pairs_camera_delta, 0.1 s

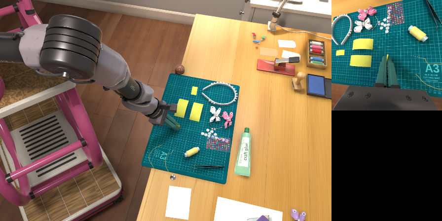R 39 60 1203, 52 43 74, -29 90 -31, 2. Camera 1030, 1 -59 -81

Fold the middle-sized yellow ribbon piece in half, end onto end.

position x=+0 y=+1 z=-1 rotation rx=+7.7 ry=+1.9 rz=-1.6 grip=-2
